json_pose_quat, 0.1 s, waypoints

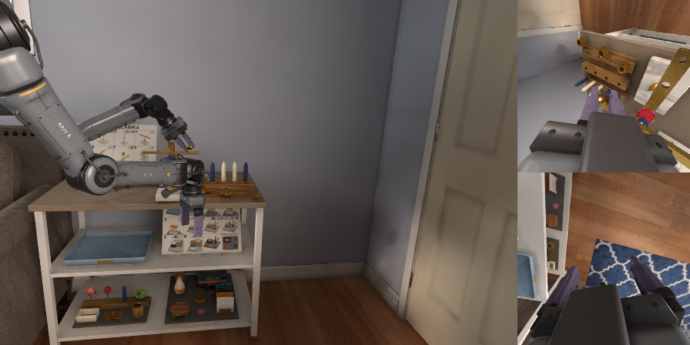R 533 -34 739, 0 0 -100, 0 -100 0, 94. L 644 225 973, 63 -5 -78, -67 48 -57, 21. Base. Camera 51 -1058 1225, 58 78 -24, 81 -59 5
{"right": {"position": [0.533, -0.034, 0.739], "rotation": [0.000, -1.000, 0.000, 0.000], "gripper": 0.094}, "left": {"position": [0.644, 0.225, 0.973], "rotation": [0.276, -0.475, 0.814, -0.190], "gripper": 0.021}, "base": [0.000, 0.000, 0.000]}

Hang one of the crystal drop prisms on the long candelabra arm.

{"left": {"position": [0.644, 0.246, 0.988], "rotation": [0.304, -0.524, 0.741, -0.290], "gripper": 0.011}, "base": [0.000, 0.001, -0.001]}
